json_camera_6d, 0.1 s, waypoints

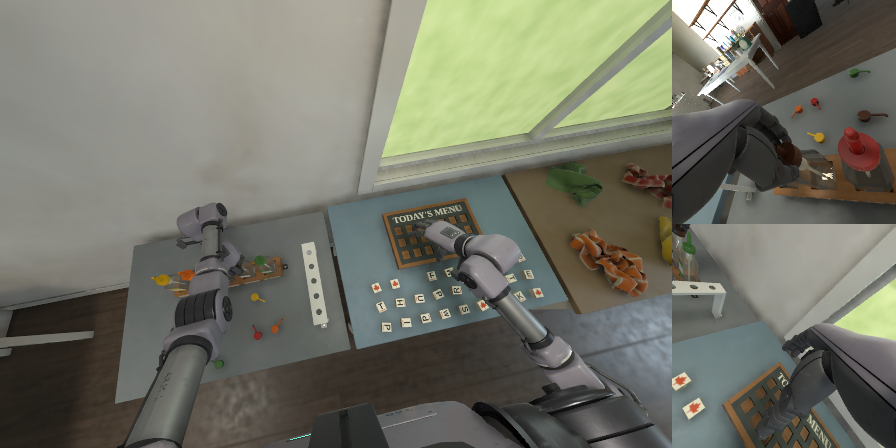R 285 69 721, 0 36 93, -60 -75 29, 96, tips 15 -12 123, 26 105 124, 5 106 125, -16 106 122, -40 102 103. L -371 151 834, 2 36 93, -60 -74 30, 29, tips 15 -23 124, 22 -67 126, 5 -68 125, -12 -43 56, -28 -40 51. Base. Camera 1789, 0 -36 -93
{"right": {"position": [0.285, 0.069, 0.721], "rotation": [-0.803, 0.556, -0.215, -0.596, -0.748, 0.291], "gripper": 0.096, "thumb": [0.015, -0.012, 0.123], "index": [0.026, 0.105, 0.124], "middle": [0.005, 0.106, 0.125], "ring": [-0.016, 0.106, 0.122], "little": [-0.040, 0.102, 0.103]}, "left": {"position": [-0.371, 0.151, 0.834], "rotation": [-0.803, 0.562, -0.199, -0.596, -0.744, 0.303], "gripper": 0.029, "thumb": [0.015, -0.023, 0.124], "index": [0.022, -0.067, 0.126], "middle": [0.005, -0.068, 0.125], "ring": [-0.012, -0.043, 0.056], "little": [-0.028, -0.040, 0.051]}, "base": [0.000, 0.000, 0.000]}

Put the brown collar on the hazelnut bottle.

{"right": {"position": [0.285, 0.069, 0.721], "rotation": [-0.802, 0.556, -0.218, -0.598, -0.748, 0.289], "gripper": 0.096, "thumb": [0.015, -0.012, 0.123], "index": [0.026, 0.105, 0.124], "middle": [0.005, 0.106, 0.125], "ring": [-0.016, 0.106, 0.122], "little": [-0.040, 0.102, 0.103]}, "left": {"position": [-0.371, 0.152, 0.835], "rotation": [-0.768, 0.602, -0.219, -0.640, -0.712, 0.288], "gripper": 0.017, "thumb": [0.015, -0.022, 0.124], "index": [0.022, -0.068, 0.126], "middle": [0.005, -0.069, 0.125], "ring": [-0.012, -0.043, 0.056], "little": [-0.027, -0.040, 0.051]}, "base": [0.000, -0.001, 0.000]}
